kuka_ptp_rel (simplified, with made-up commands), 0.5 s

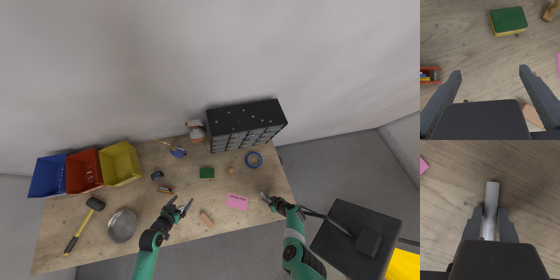R joints 41 15 34 20 -46 -88, 249 -336 915, 21 14 -97, 56 -83 0, 21. L joints 0 -30 107 21 -45 -13, 225 137 1053, 53 -26 -81, -11 -97 23, 80. Torso joints 621. Base. Camera 256 3 1832, 36 2 -93, 6 -100 0

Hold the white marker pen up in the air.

R: PTP_REL {A1 -0.05, A2 -3.90, A3 8.27, A4 -0.96, A5 -2.79, A6 1.42}
R: GRIP(0.0)
L: PTP_REL {A1 0.08, A2 -0.03, A3 0.02, A4 0.05, A5 -0.03, A6 -0.10}
